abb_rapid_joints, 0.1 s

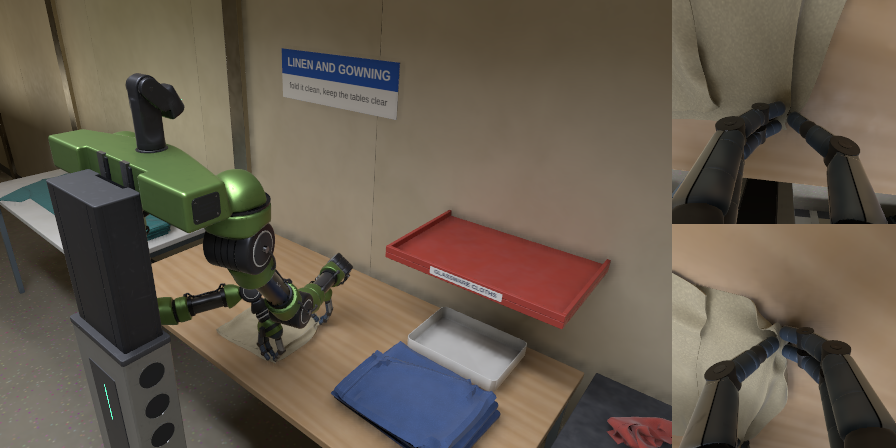R joints -17 30 58 38 -96 78, 586 2 18, 2 -2 -100, 50 -87 2, 1, tips 0 -14 145, 12 4 146, -12 4 146. L joints -34 -13 113 31 -73 126, 335 -15 18, 2 0 -100, 8 -100 1, 3, tips 0 12 146, 12 -7 148, -12 -9 147. Torso joints 636. Base. Camera -524 -1007 1107, 69 58 -43, 65 -76 1
T_ROB_R: MoveAbsJ [-17.1,30.0,58.1,37.8,-96.1,78.3], vmax, fine, tool0;
T_ROB_R: g_MoveTo 0.6;
T_ROB_R: Set_thumb [0.0,-13.8,145.4];
T_ROB_R: Set_index [11.5,4.0,146.2];
T_ROB_R: Set_middle [-11.5,3.8,146.5];
T_ROB_L: MoveAbsJ [-34.0,-13.4,112.5,31.2,-73.1,126.1], vmax, fine, tool0;
T_ROB_L: g_MoveTo 3.3;
T_ROB_L: Set_thumb [0.0,12.3,146.4];
T_ROB_L: Set_index [11.5,-7.1,147.8];
T_ROB_L: Set_middle [-11.5,-9.2,147.1];
Set_torso [635.8];
Set_base [0.0,0.0,0.0];

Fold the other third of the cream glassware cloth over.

T_ROB_R: MoveAbsJ [-17.1,30.0,57.7,37.7,-95.8,78.1], vmax, fine, tool0;
T_ROB_R: g_MoveTo 0.3;
T_ROB_R: Set_thumb [0.0,13.7,129.6];
T_ROB_R: Set_index [11.5,-16.5,134.6];
T_ROB_R: Set_middle [-11.5,-18.3,134.0];
T_ROB_L: MoveAbsJ [-33.9,-13.2,112.2,31.2,-73.3,126.0], vmax, fine, tool0;
T_ROB_L: g_MoveTo 0.0;
T_ROB_L: Set_thumb [0.0,10.8,145.9];
T_ROB_L: Set_index [11.5,-5.4,146.8];
T_ROB_L: Set_middle [-11.5,-2.7,146.7];
Set_base [-0.1,0.0,0.0];
